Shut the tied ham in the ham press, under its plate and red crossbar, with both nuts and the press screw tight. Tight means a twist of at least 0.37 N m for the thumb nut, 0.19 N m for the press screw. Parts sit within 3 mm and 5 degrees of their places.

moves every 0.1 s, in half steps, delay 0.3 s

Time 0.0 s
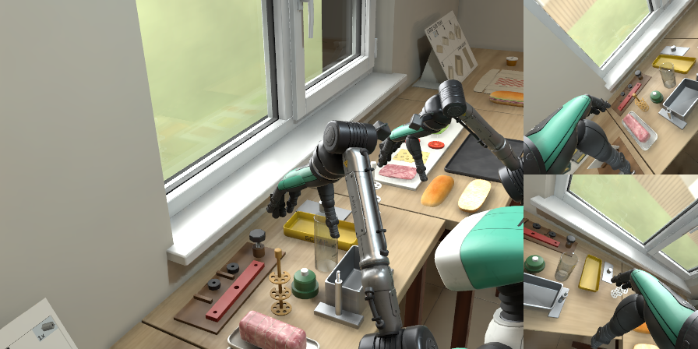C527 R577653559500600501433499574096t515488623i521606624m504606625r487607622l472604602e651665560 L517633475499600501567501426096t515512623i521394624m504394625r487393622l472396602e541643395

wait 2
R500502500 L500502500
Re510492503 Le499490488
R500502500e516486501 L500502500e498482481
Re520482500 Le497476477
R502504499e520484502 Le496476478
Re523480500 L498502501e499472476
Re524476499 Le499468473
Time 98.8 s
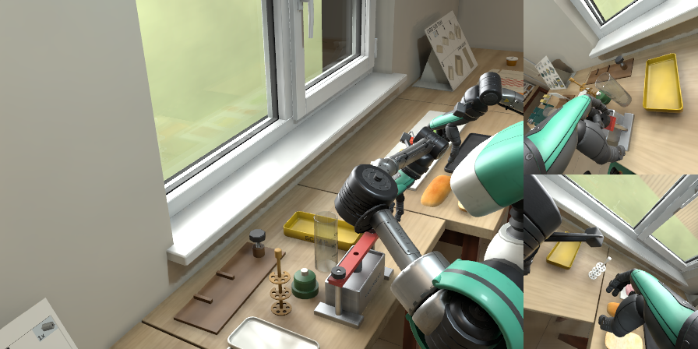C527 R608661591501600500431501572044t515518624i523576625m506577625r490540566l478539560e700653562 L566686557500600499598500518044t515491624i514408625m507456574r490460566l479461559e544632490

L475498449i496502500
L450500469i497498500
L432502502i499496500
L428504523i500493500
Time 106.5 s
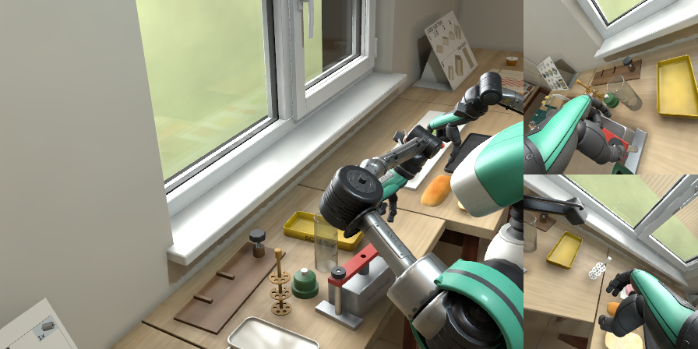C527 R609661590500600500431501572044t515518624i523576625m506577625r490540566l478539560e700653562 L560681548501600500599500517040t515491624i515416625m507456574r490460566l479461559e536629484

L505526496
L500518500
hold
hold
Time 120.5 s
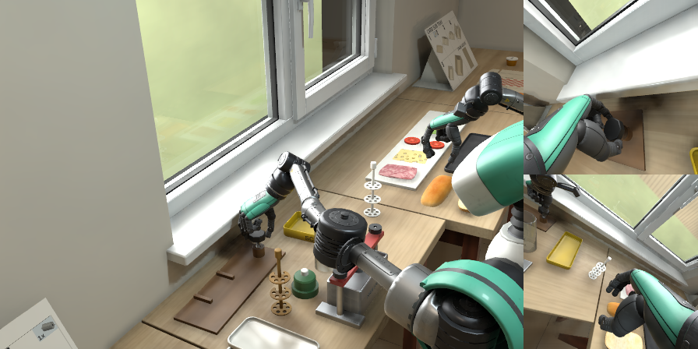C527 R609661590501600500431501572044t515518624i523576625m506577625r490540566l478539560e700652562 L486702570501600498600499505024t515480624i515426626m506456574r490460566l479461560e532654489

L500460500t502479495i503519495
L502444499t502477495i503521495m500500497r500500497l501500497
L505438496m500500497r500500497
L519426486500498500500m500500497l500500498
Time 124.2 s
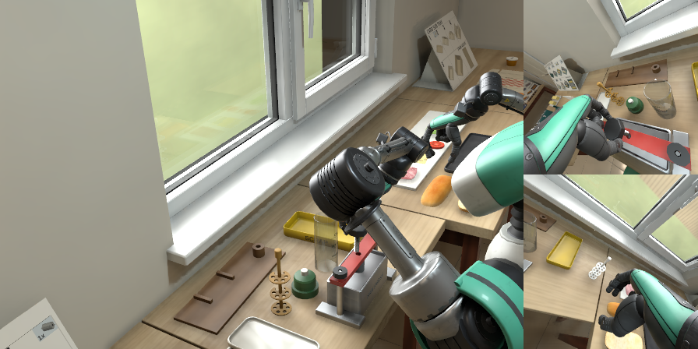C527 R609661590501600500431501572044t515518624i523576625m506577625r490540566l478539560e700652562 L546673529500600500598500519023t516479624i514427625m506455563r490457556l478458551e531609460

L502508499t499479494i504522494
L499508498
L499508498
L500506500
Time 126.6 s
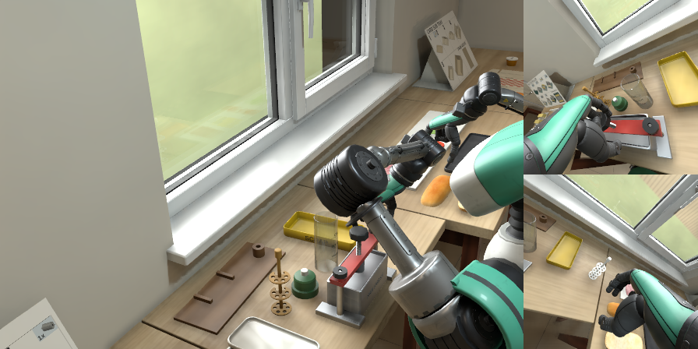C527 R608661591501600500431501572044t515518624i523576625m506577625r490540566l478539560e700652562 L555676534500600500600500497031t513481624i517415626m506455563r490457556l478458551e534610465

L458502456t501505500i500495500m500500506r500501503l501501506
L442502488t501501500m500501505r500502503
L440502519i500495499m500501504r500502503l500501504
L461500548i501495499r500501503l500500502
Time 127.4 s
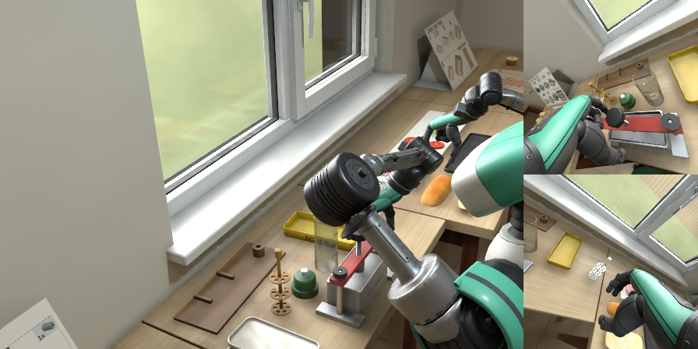C527 R608661590501600500431501572044t515518624i523576625m506577625r490540566l478539560e700652562 L552676527500600500600500497049t515496624i514407624m506457574r490461564l478461559e529610458

L554500466i500510501r500499501
L524500441i497511501
L491500430i493510501
L456500450
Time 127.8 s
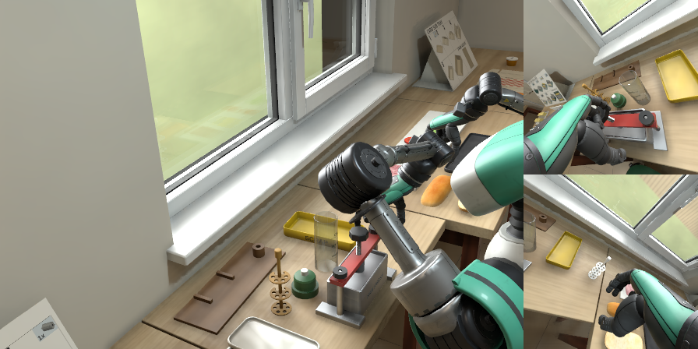C527 R609662591501600499431501572044t515518624i523576625m506577625r490540566l478539560e700652562 L561676533500600500600500496051t515496624i521403625m506457574r490460565l478461559e535610466

L440502482i497498500
L444502521i499496499
L461500548i500494499
L496500562i502495499e519506536
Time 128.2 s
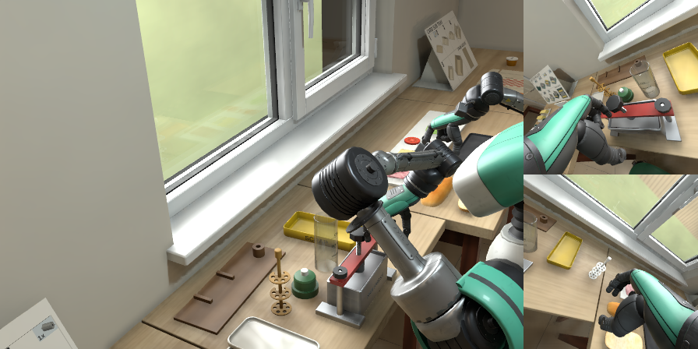C527 R609661590500600500431500572044t515518624i523576625m506577625r490540566l478539560e700652562 L558676522500600500600500496044t515496624i515418626m506457574r490460566l478461559e532608459

L528500559i503499500e535500549
L554500533e538496542
L564500500i501506501e532492524
L553502464i500509502
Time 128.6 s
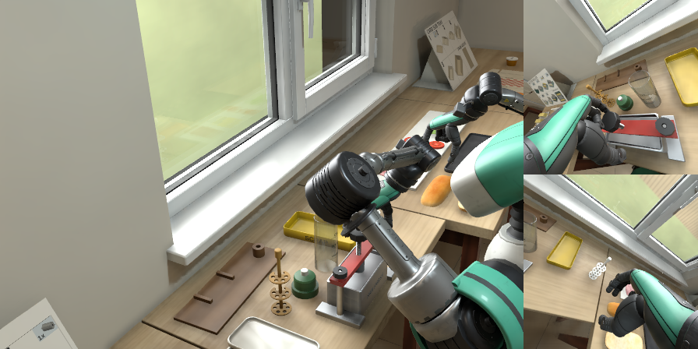C527 R608661590501600500431501572044t515518624i523576625m506577625r490540566l478539560e700652562 L552676531500600499600500497050t515496624i514406624m506457574r490460566l478461559e530611461

L530500439i498512502
L492502431i493511501
L458500446
L440500482i497498499
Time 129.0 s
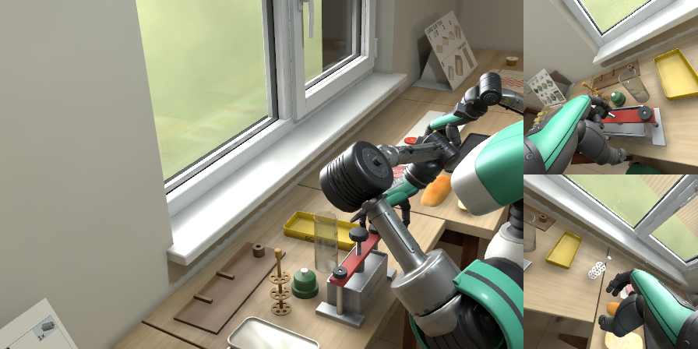C527 R609662591500600499431501572044t515518624i523576625m506577625r490540566l478539560e700652562 L563676531500600500600500495047t515496624i521410626m506457574r490460566l478461559e536609466

L441502518i498495499
L464502549i499495499
L493502562i501495500e519506536
L530500555i503499500
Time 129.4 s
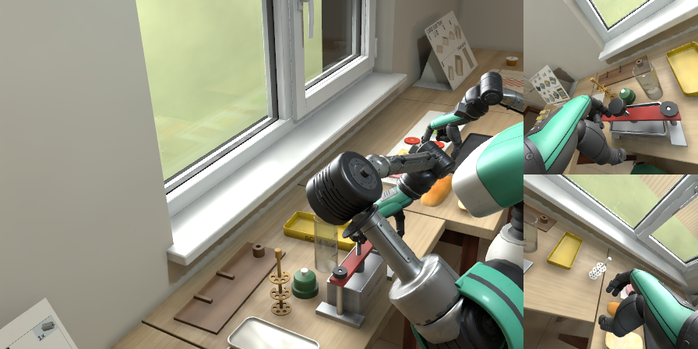C527 R608661590500600500431500572044t515518624i523576625m506577625r490540566l478539560e700652562 L555676522500600500600500497044t515496624i514417626m506457574r490460566l478461559e530609458

L556500533i503503501
L565500497i502506501
L556500464i500510502
L527500438i498512502
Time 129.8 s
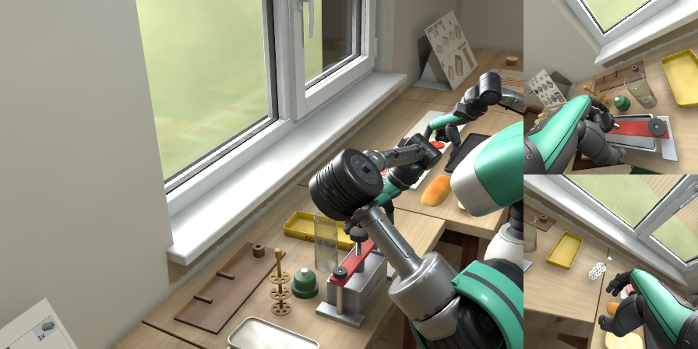C527 R608661591501600500431501572044t515518624i523576625m506577625r490540566l478539560e700652562 L554677533500600499600500497051t515496624i515404624m506457574r490460566l478461559e532611463

L494502428i494510501
L458500449i496501499e467494452
L437502481i497497499
L426504521i498494499
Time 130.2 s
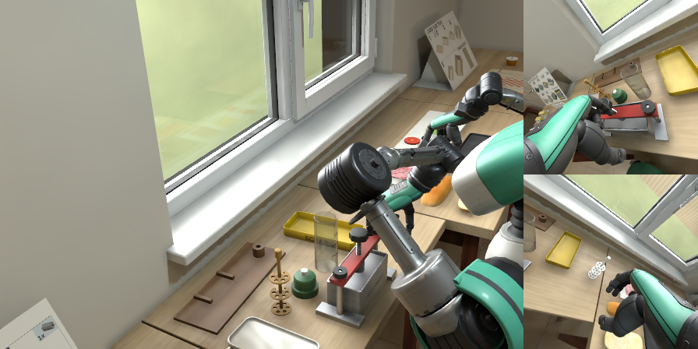C527 R609661591500600499431501572044t515518624i523576625m506577625r490540566l478539560e700652562 L563677527500600500600500496044t515496624i518417627m506457574r490460566l478461559e535609465

L430508546i499493499
L455506537i500495500
Li501497500
L500498500
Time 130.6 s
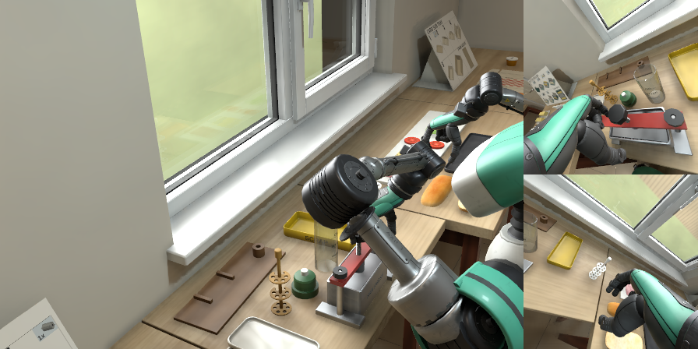C527 R609661590501600500431501572044t515518624i523576625m506577625r490540566l478539560e700652562 L550677525500600500600500497045t515495624i513414625m506457574r490460566l478461559e528610457

Li501500500
hold
L500500500
L505498504
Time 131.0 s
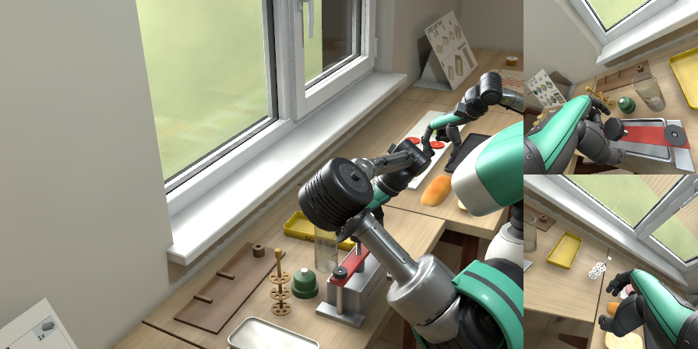C527 R609661590500600500431501572044t515518624i523576625m506577625r490540566l478539560e700652562 L546678528500600500600500497047t515496624i514410625m506457574r490460566l478461559e526612458

L529494523
L558490542e544494550
L573492529e549490546
L570496501
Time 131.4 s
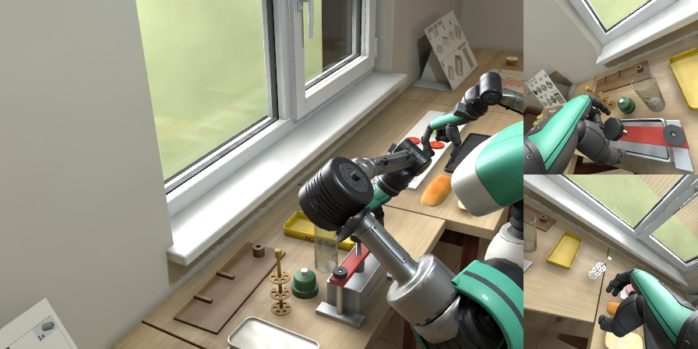C527 R609661590501600500431501572044t515518624i523576625m506577625r490540566l478539560e700652562 L547678529500600500600500497047t515496624i515410625m506457574r490460566l478461559e527612458

L554500466i500505501
L531500440i498507501
L497500431i497506500
L464498444i497499499
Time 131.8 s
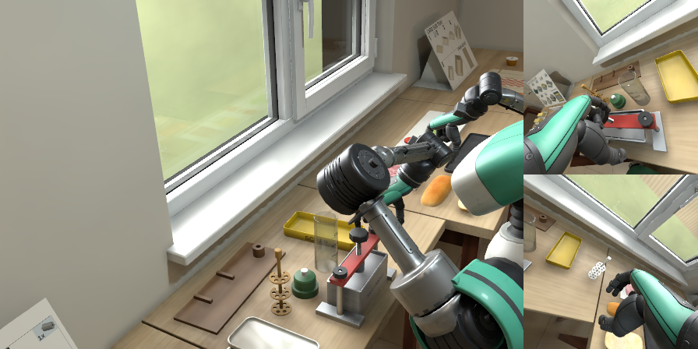C527 R609662591501600499431501572044t515518624i523576625m506577625r490540566l478539560e700652562 L560676534500600500600500496050t515496624i518405625m506457574r490460566l478461559e535611467

L444500474i497497499
L439502505i498495500e473508473
L454502536i499495500e490508500
L478500555i501496500e508508524
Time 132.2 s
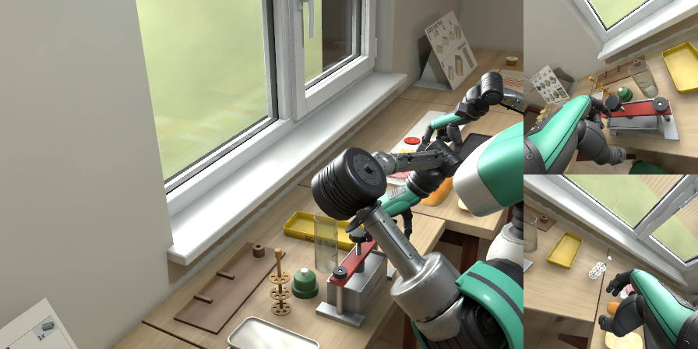C527 R609661590500600500431500572044t515518624i523576625m506577625r490540566l478539560e700652562 L560676522500600500600500496044t515496624i515416625m506457574r490460566l478461559e532609461

L511500556i502499500e523506542
L539502543e532504544
L556500516i502505501e534496533
L559500486i501508501
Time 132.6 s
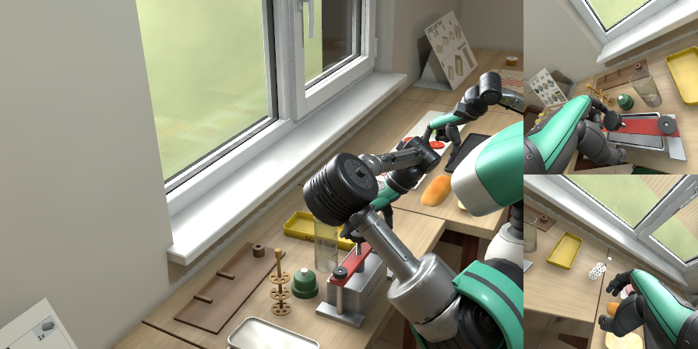C527 R608661590501600500431501572044t515518624i523576625m506577625r490540566l478539560e700652562 L551677529500600500600500497049t515496624i513407625m506457574r490460566l478461559e529611460

L543500457i499511501
L517500435i497512501
L482502434i496507500
L454500454i497500500
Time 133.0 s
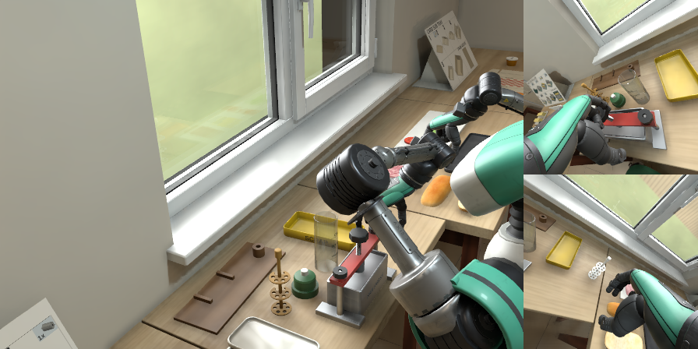C527 R609662591501600499431501572044t515518624i523576625m506577625r490540566l478539560e700652562 L561677533500600500600500496050t515496624i520405625m506457574r490460566l478461559e535611467

L442502488i497497500
L443502520i497493500
L465502547i499492499
L493500559i501493499e519504533
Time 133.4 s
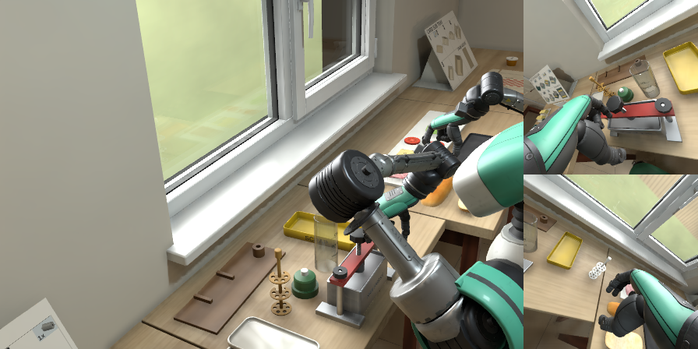C527 R609661590500600500431500572044t515518624i523576625m506577625r490540566l478539560e700652562 L558677522500600500600500496043t515496624i515419626m506457574r490460566l478461559e531610460

L526500553i502499500
L549500534i503503501
L560500501i502505501
L555500470i501509501
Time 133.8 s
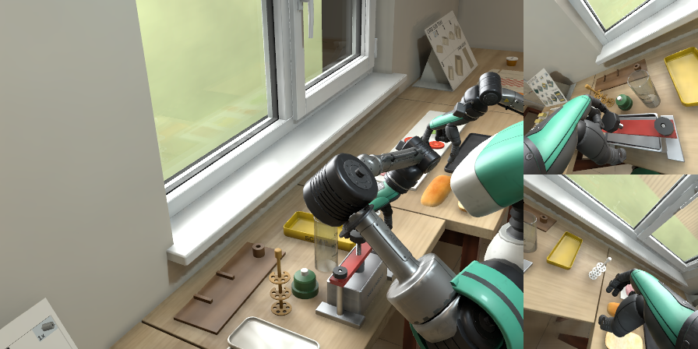C527 R608661590501600500431501572044t515518624i523576625m506577625r490540566l478539560e700652562 L552677531500600499600500497049t515495624i513406624m506457574r490460566l478461559e529612461

L530500443i498511501
L501500430i496511501
L468500442i496502500e469494454
L445500468i497498500e467500458
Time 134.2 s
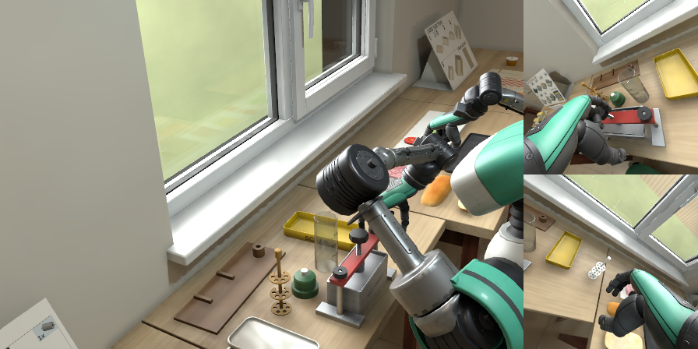C527 R609662591501600499431501572044t515518624i523576625m506577625r490540566l478539560e700652562 L563677532500600500600500496048t515496624i521408625m506457574r490460566l478461559e535611467

L442502505i497495500e474506474
L451502535i498491500
L480502554i500493499
L509500560
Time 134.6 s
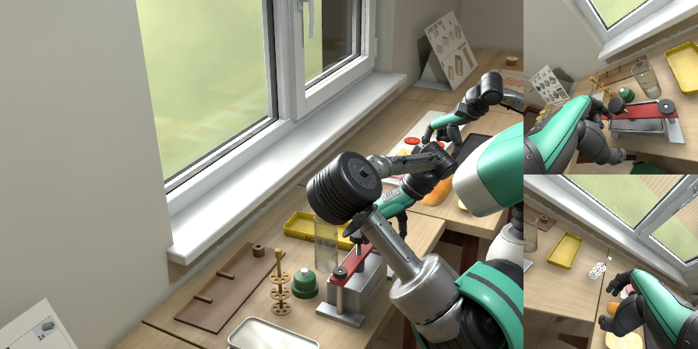C527 R609661590500600500431500572044t515518624i523576625m506577625r490540566l478539560e700652562 L556677522500600500600500497043t515496624i515418626m506457574r490460566l478461559e530610459

L540502545i502501500
L559500519i502504501
L557500483i502507501
L546498454i500511501
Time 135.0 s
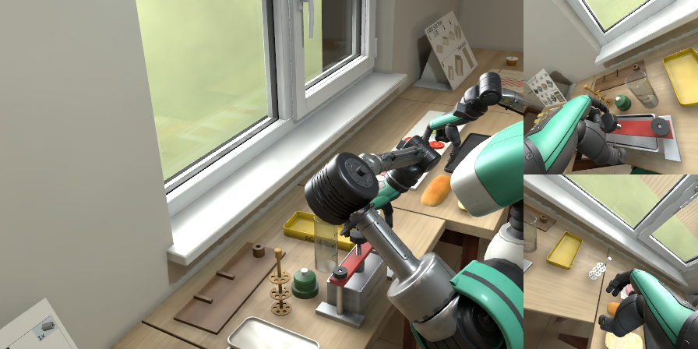C527 R608661590501600500431501572044t515518624i523576625m506577625r490540566l478539560e700652562 L553677532500600499600500497049t515495624i513406624m506457574r490460566l478461559e530612463

L517500435i498512501e490484470
L485502432i495507501
L454500454i497500500
L438502486i496496500
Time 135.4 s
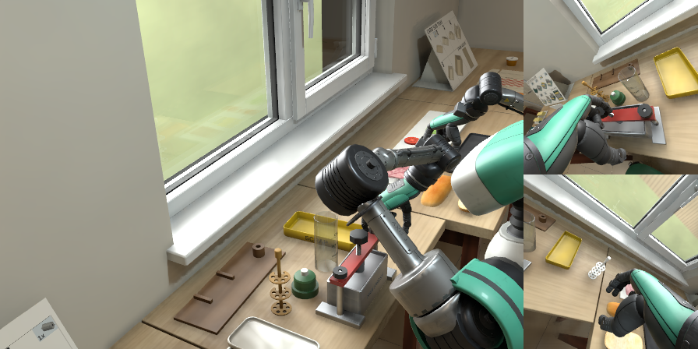C527 R609662591500600499431501572044t515518624i523576625m506577625r490540566l478539560e700652562 L563677530500600500600500495046t515496624i519413625m506457574r490460566l478461559e534611467

L428504523i497494499
L431508545i498493499
L456506535i500495500
L482502513i501497500
